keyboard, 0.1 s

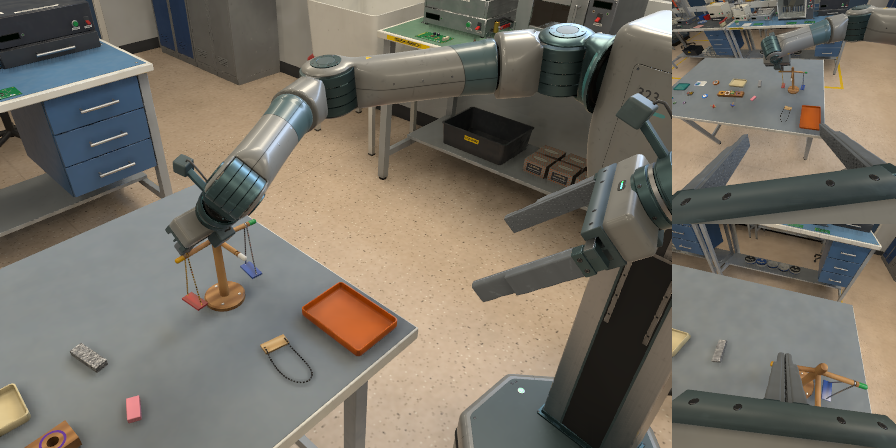R -281 607 778, -52 74 43, 63 -1 77, 1. L 195 399 496, -64 68 36, 47 -2 88, 128. Camera 785, 0 58 81, 100 1 0

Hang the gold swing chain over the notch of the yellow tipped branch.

R> z2
